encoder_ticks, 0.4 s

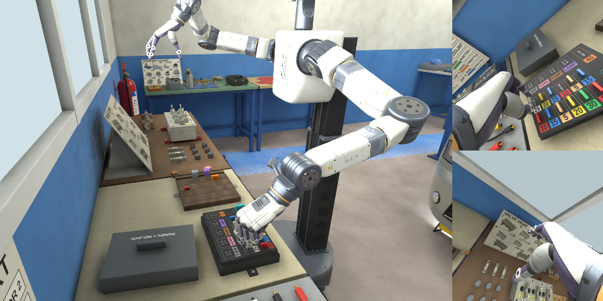R joints 99 24 -69 93 -115 99 -118, 595 -63 1261, 0 0 -100, 100 0 0, 96, tips 15 -12 123, 21 106 124, 4 106 125, -13 107 122, -28 104 102. L joints -36 64 24 91 72 -37 -5, 419 599 868, 5 0 -100, -99 -11 -5, 5, tips 15 -33 124, 15 -62 125, 6 -45 63, -10 -43 56, -22 -42 51. Torso joints 764. Base. Camera 579 1133 1352, -17 -90 -39, -98 19 0
3179,2327,1259,3101,742,3171,701,96,15,-12,123,21,106,124,4,106,125,-13,107,122,-28,104,102,1639,2778,2320,3086,2868,1629,1990,5,15,-33,124,15,-62,125,6,-45,63,-10,-43,56,-22,-42,51,764,0,0,2048

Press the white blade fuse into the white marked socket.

3179,2326,1259,3101,742,3171,701,96,15,-12,123,21,106,124,4,106,125,-13,107,122,-28,104,102,1645,2773,2313,3080,2871,1630,1996,0,16,-47,119,18,-49,121,6,-45,63,-10,-42,56,-22,-42,51,764,0,0,2048
